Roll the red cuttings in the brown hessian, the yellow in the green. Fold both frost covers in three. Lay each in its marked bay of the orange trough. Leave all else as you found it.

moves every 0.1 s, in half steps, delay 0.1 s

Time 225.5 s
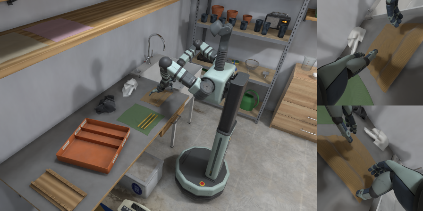C539 R531779661508599492410510542060t513503605i518576605m503575605r489576602e590686691 L506777628510599496578490438033t561427571i522383585m503379592r486385589e519671573

Lt493496500i501498498r500497497
Rt504502501i500503500m500501500 Lt496498500
Rt526517500i501510498m500509501r500503500 Li500499499
Rt544538489i503529489m500526498r500512499 Lt500500499
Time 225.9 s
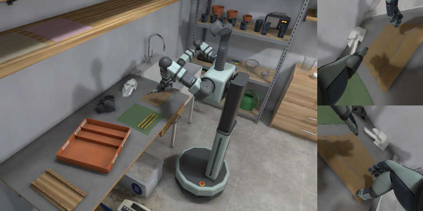C539 R531779661508599492410510542060t513503605i518576605m503575605r489576602e590686691 L506777628510599496578490438025t549414563i523380582m503372586r485378582e519671573

Rt543557473i504535483m501538491r498529493 Lt501500500
Rt517565461i503528484m501538484r497535486 Lt499500500
Rt493553465i502515489m501528483r497528486
Rt484531479i501508493m500514489r498514490
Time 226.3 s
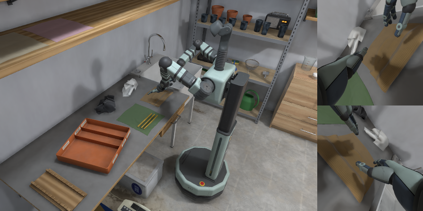C539 R531779661508599492410510542043t564556583i521610591m503612598r487603596e590686691 L506777628510599496578490438025t548413562i522379581m503372586r485378582e519671573

Rt491511492i501507493m500507494r499508493
Rt493503500m500503497r499506494
R503502497503500503500t496501501 L503502497503500503500
R503506494506498509500m500501499 L506506497506502509500
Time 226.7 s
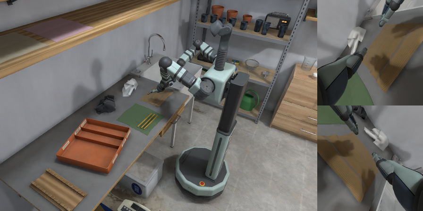C539 R531779661508599492410510542026t550586562i522620582m504628587r485620584e590686691 L506777628510599496578490438025t546413562i522379581m503372586r485378582e519671573

R507512490507498516500 L511512497510502513500
R510518487511496523500t500501499 L517516497515502519500
R512524486514496526500t500501499 L518520496518504524500
R512526483515496527500e492542500 L521524496518504524500
